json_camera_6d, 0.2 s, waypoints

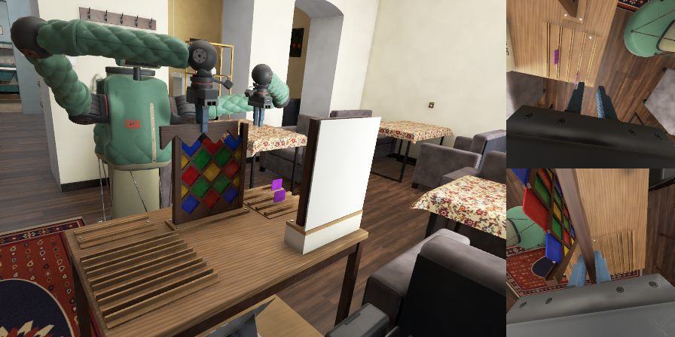R -159 -127 941, -6 95 32, 62 28 -73, 16. L 22 -201 1348, -8 95 31, -62 -29 73, 24. Base. Camera 554, 8 -95 -31
{"right": {"position": [-0.159, -0.127, 0.941], "rotation": [0.779, -0.156, 0.608, 0.625, 0.282, -0.728], "gripper": 0.016}, "left": {"position": [0.022, -0.201, 1.348], "rotation": [-0.778, 0.137, -0.614, -0.624, -0.287, 0.727], "gripper": 0.024}, "base": [0.000, 0.000, 0.000]}

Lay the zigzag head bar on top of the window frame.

{"right": {"position": [-0.144, -0.208, 0.999], "rotation": [0.778, -0.138, 0.613, 0.625, 0.281, -0.729], "gripper": 0.000}, "left": {"position": [0.021, -0.202, 1.349], "rotation": [-0.778, 0.137, -0.614, -0.624, -0.287, 0.727], "gripper": 0.024}, "base": [0.000, 0.000, 0.000]}
